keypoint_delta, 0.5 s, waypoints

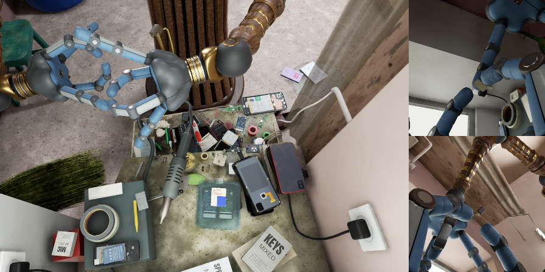R -245 554 447, 95 -8 30, -13 -98 15, 22, tips 0 -21 163, 146 0 157, 0 21 163, -145 0 158. L -210 523 316, -95 7 -32, -26 41 87, 24, tips 0 22 163, 143 0 160, 0 -22 163, -143 0 160. Camera 1721, -1 92 40, 100 1 0

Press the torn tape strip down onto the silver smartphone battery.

R500500500500496501501504499t500500500i500500500m500500500r499500500 L499500500502496490497504508t500495500i503500498m500505500r497500498
